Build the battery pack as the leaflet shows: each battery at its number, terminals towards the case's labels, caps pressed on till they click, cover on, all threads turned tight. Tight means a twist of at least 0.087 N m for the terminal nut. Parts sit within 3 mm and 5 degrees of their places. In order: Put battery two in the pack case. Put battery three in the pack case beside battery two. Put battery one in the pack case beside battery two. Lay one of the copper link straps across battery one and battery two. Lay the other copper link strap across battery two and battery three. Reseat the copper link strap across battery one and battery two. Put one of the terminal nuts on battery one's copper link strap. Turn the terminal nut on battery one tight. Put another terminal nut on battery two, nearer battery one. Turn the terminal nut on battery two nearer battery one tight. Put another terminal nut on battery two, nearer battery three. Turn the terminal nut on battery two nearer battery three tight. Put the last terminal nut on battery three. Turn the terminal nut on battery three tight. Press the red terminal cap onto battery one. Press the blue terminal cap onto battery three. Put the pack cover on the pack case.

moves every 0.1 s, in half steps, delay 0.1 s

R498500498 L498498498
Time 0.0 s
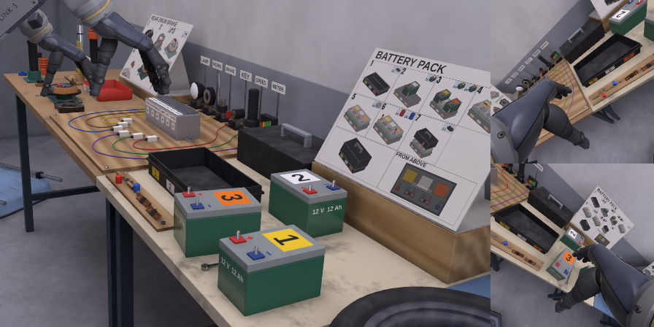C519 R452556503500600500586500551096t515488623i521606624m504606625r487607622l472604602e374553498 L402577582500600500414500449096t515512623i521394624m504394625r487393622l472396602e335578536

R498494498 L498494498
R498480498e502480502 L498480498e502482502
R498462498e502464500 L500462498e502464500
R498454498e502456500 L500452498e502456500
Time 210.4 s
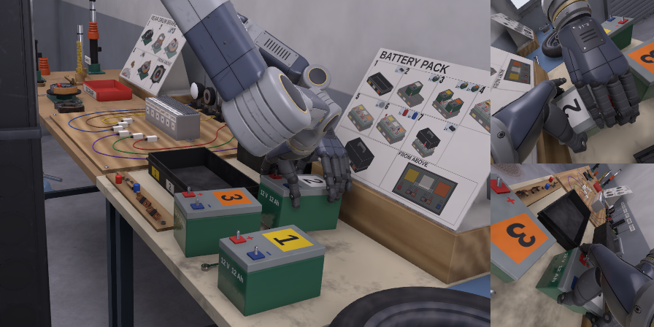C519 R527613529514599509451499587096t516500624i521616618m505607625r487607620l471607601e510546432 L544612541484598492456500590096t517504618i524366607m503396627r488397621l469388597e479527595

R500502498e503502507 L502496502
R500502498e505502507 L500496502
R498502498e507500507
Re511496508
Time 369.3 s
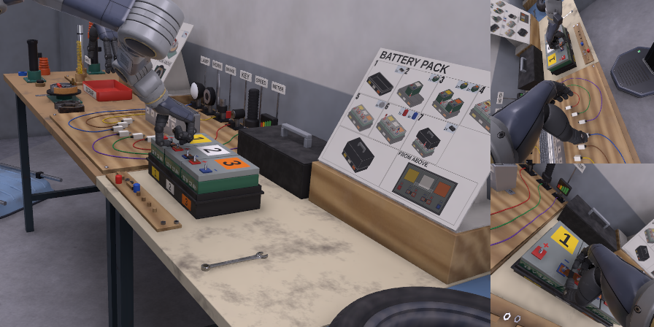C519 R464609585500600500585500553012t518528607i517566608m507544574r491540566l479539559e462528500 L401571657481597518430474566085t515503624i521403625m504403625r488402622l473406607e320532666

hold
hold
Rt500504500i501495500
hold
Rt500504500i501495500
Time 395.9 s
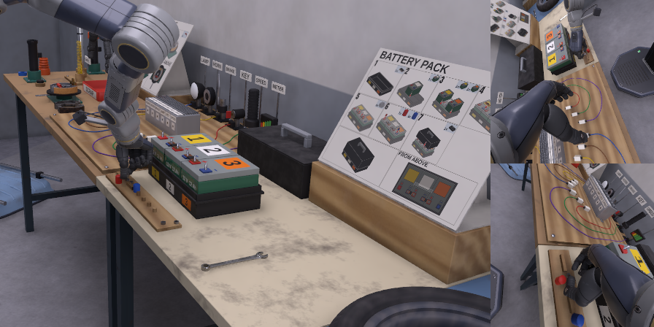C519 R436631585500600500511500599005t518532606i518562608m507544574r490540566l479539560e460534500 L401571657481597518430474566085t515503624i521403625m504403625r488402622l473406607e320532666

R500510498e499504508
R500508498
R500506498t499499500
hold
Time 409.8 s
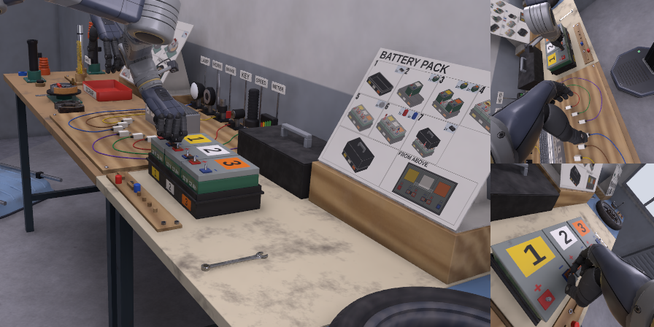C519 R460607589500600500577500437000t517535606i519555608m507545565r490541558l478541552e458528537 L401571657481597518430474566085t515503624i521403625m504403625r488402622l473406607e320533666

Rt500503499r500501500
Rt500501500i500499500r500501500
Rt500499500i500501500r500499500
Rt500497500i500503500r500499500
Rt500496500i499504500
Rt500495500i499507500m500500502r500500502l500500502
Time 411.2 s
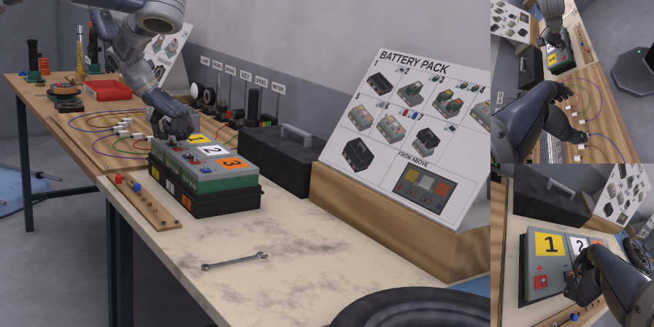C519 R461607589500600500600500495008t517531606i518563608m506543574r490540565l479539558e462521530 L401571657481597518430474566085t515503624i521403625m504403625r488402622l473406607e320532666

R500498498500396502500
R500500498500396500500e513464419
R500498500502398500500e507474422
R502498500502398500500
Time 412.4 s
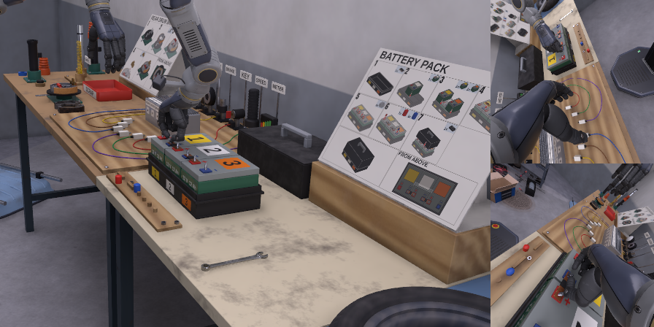C519 R461607590500600500431500572008t517531606i518563608m506543574r490540566l479539560e466499522 L401571657481597518430474566085t515503624i521403625m504403625r488402622l473406607e320533666

R498500500498398500500e483578556
R498502502498398500500e471566578
R496504501500398500500
R494506501500398500500
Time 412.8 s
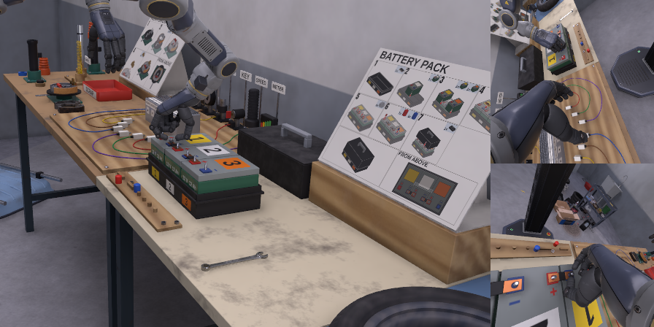C519 R461607590500600500400500502008t517531606i518563608m506543574r490540566l479539560e463514532 L401571657481597518430474566085t515503624i521403625m504403625r488402622l473406607e320533666

R494504501500408500500
R494502501498444500500
hold
R498500498500498500500
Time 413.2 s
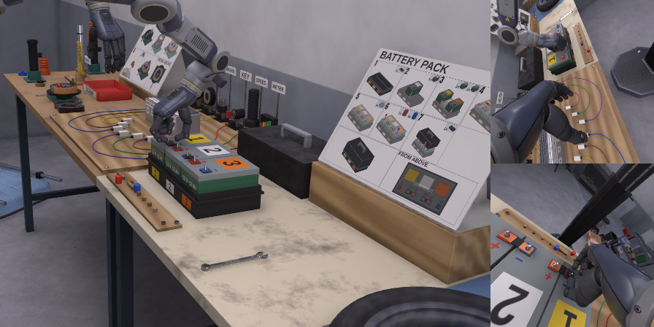C519 R460608590500600499413500450008t517531606i518563608m506543574r490540566l479539560e455518548 L401571657481597518430474566085t515503624i521403625m504403625r488402622l473406607e320533666

hold
hold
hold
hold
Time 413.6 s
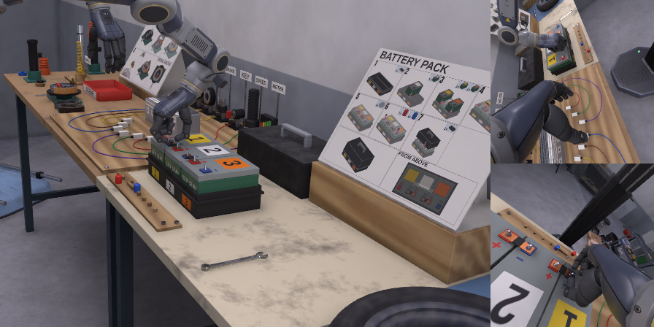C519 R460608590500600500413500450008t517531606i518563608m506543574r490540566l479539560e455518549 L401571657481597518430474566085t515503624i521403625m504403625r488402622l473406607e320533666

hold
R496498497
hold
hold
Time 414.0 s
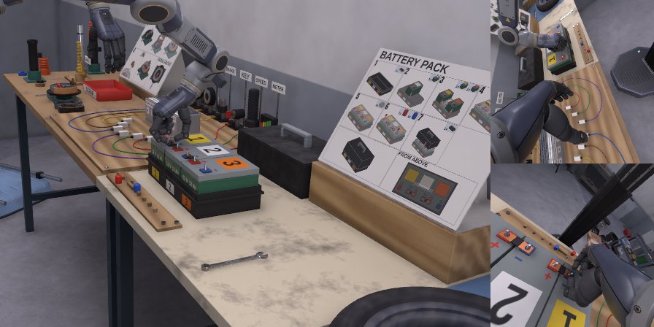C519 R460608590500600499413500450008t517531606i518563608m506543574r490540566l479539560e455518549 L401571657481597518430474566085t515503624i521403625m504403625r488402622l473406607e320533666

Ri500499500
Rt500504500i500495500
hold
Ri501495500
Rt501502501i501495500
Ri501495500
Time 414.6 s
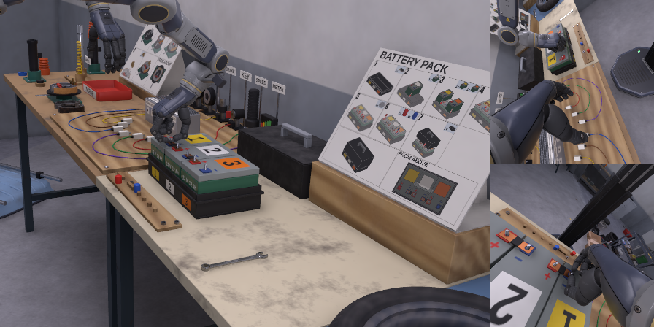C519 R460608590500600500413500450002t517534606i518559608m506543574r490540566l479539560e455518549 L401571657481597518430474566085t515503624i521403625m504403625r488402622l473406607e320533666

Rt500499500i500495500
Rt500499499i500498499
Rt500502498i500497497m500500498r500501498l500501498
Rt501505497i501495496m500500497r500500497l501500497
hold
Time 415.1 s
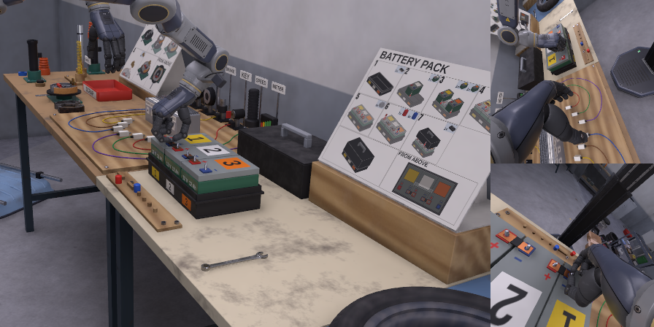C519 R460608590500600500413500450000t518534606i519556608m506543573r490540565l479539559e455518549 L401571657481597518430474566085t515503624i521403625m504403625r488402622l473406607e320533666

R500498498500526500500t500505498i501493497m500500497r500500497l501501497
R500498498500564500500m500500497r500500497l501500498
R503498496502588500500m500500497l500500498
R503498496502594500500m500500497r500500497l500500498
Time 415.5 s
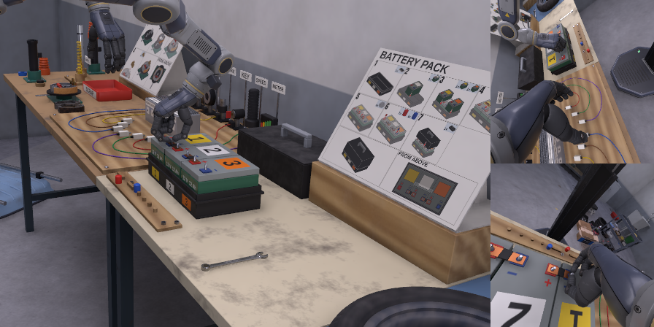C519 R460608591500600499402500480000t517535606i519555608m506544569r490540561l479540555e457518544 L401571657481597518430474566085t515503624i521403625m504403625r488402622l473406607e320533666

R503500496500596500500t501506498m500500497l500500498e533486412
R503500496500596500500
R501498496502596500500m500500497r500501498l500501498
R501498496502596500500
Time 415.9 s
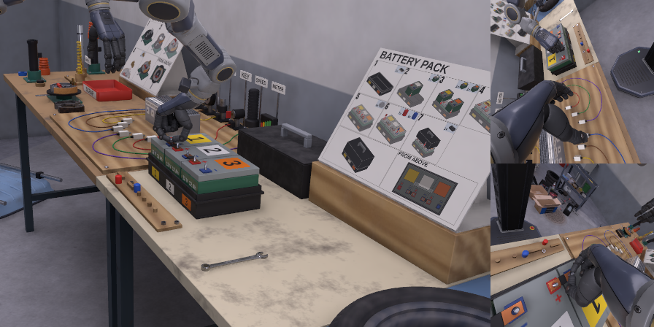C519 R461608591500600499413501550000t517536605i519555608m506544566r491540559l479540553e465514524 L401571657481597518430474566085t515503624i521403625m504403625r488402622l473406607e320533666

R501498496500594500500
R499500496500594500500i502493496m500501498r499501499l500501499
R499500496502596500500
R497500495502596500500
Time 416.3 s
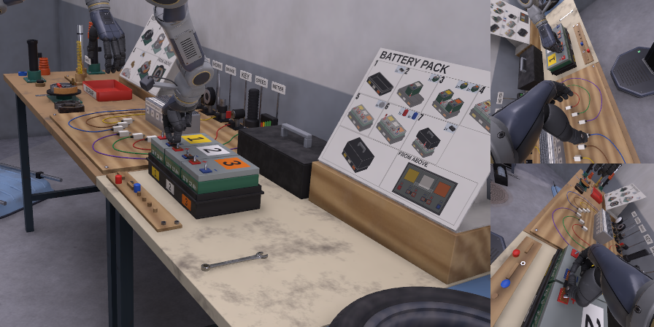C519 R461608590500600499468501595000t517536605i519555609m506544563r490541557l478541551e467506510 L401571656481597518430474566085t515503624i521403625m504403625r488402622l473406607e320533666

R497500495500578500500r500501499
R496498497500552498500e492462551
R496498497500536498500e496490524
R497500495500532500500
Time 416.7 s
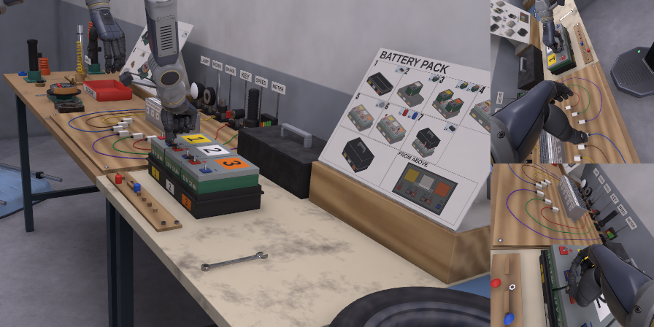C519 R461608590500600500520500598000t516536606i520555609m506545563r490542556l478541551e466494519 L401572657481597518430474566085t515503624i521403625m504403625r488402622l473406607e320533666

R496500497500532500500e497502516
R497500495498532500500e498508512
R496500497500550500500e505524497
R496500497500576498500e507564483
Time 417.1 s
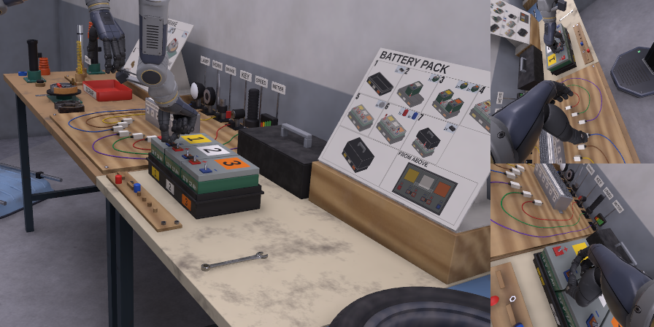C519 R461608590500600500545500589000t517536606i520555609m506545563r490542556l478541551e466494521 L401571657481597518430474566085t515503624i521403625m504403625r488402622l473406607e320533666

R496500497500590498500t503505498i500492495r500501499e506606466
R497500495500594500500e496610487
R496500497498594502500
R494500497498594500500e481564552
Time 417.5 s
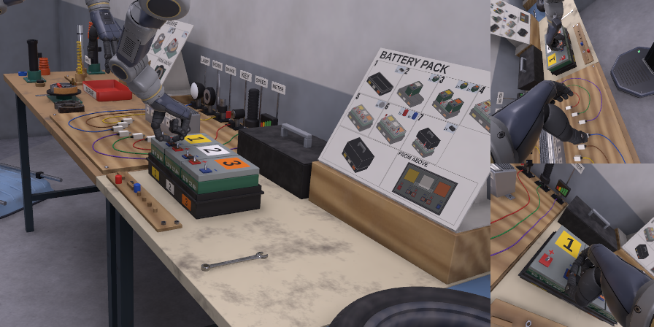C519 R461608589500600500591500541000t518536605i518555609m506545563r490543556l478541551e466512517 L401571656481597518430474566085t515503624i521403625m504403625r488402622l473406607e320533666

R494500499500596498500
R496500499500596498500e472554560
R496500499500594500500e472538560
R496500499500594500500e470530560
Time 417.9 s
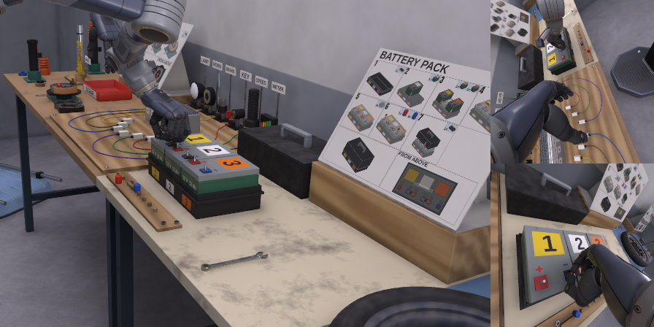C519 R461608589500600500596500471000t518536605i518555609m506545563r490543556l478541551e461525529 L401571657481597518430474566085t515503624i521403625m504403625r488402622l473406607e320533666

R496500499500566500500
R498500500500528500500
hold
hold
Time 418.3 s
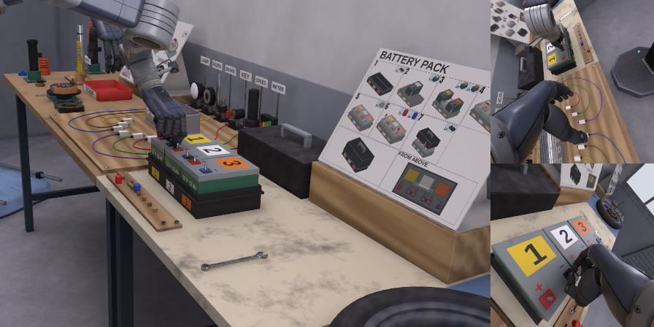C519 R460608589499600500577500436000t518536605i518555609m506545563r490543556l478541551e457530536 L401571657481597518430474566085t515503624i521403625m504403625r488402622l473406607e320533666

Rt501504499i502493495
Rt500502500i501497498
Rt500499500i500501500
Rt500498500i499502500
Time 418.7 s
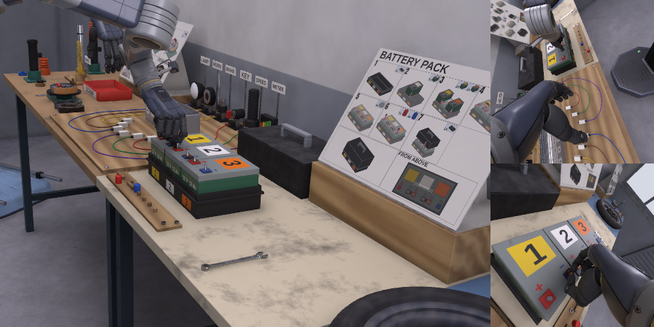C519 R460608589500600500577500436000t518536605i519556609m506545563r490543556l478541551e457530536 L401571657481597518430474566085t515503624i521403625m504403625r488402622l473406607e320533666

Rt500496500i499503500
R498500498t500495501i499504500
Rt500495501i499508499m500499504r500499502l500499502
Rt500499501i499508499m500499506r500498506l500498505
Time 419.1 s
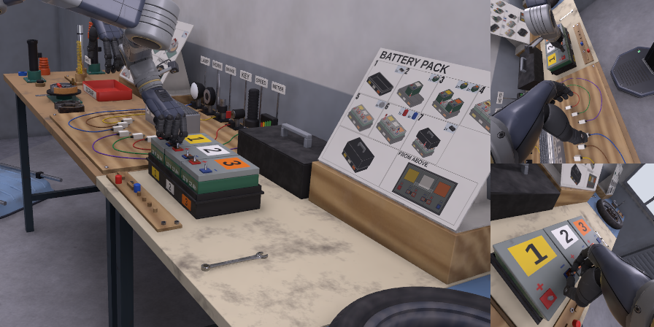C519 R460608589500600500577500436006t518531606i518559609m506545563r490543556l478541551e457530537 L401571657481597518430474566085t515503624i521403625m504403625r488402622l473406607e320533666

Ri499507499m500500507r500499504l500499504
Ri500502500m500500506r500498504
R500500498500498500500t499500500i500498500m500500506r500499505l500500502
R500496498500470500500
